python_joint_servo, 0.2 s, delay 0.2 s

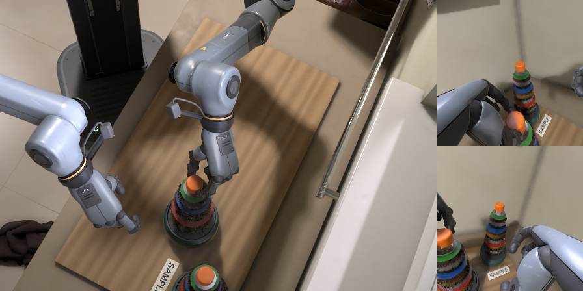R joints 69 53 -58 92 70 -57 59, 697 -74 298, -7 40 -92, 100 8 -5, 29, tips 17 15 108, 27 78 109, 6 44 75, -13 40 67. L joints 52 36 -36 98 38 -81 77, 686 74 305, 8 -41 -91, -96 -29 5, 13, tips 18 -26 123, 25 -66 124, 6 -45 63, -14 -42 57. Torso joints 664. Base. Camera 1055 -70 1463, -35 16 -92, 28 96 7
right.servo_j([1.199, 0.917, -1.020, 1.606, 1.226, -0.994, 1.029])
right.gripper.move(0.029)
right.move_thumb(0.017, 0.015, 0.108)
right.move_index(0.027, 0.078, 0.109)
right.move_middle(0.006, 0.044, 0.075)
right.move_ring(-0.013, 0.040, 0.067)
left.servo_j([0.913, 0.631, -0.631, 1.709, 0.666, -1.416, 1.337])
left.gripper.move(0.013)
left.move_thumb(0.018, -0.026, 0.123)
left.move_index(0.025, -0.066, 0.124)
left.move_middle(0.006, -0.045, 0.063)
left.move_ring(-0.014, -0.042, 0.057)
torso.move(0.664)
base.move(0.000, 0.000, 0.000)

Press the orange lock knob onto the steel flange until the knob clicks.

right.servo_j([1.202, 0.909, -1.022, 1.590, 1.231, -0.993, 1.020])
right.move_middle(0.006, 0.044, 0.074)
left.servo_j([0.898, 0.623, -0.646, 1.692, 0.656, -1.396, 1.335])
left.gripper.move(0.000)
left.move_thumb(0.026, -0.067, 0.104)
left.move_index(0.022, -0.025, 0.101)
left.move_middle(0.006, -0.045, 0.064)
left.move_ring(-0.013, -0.042, 0.057)
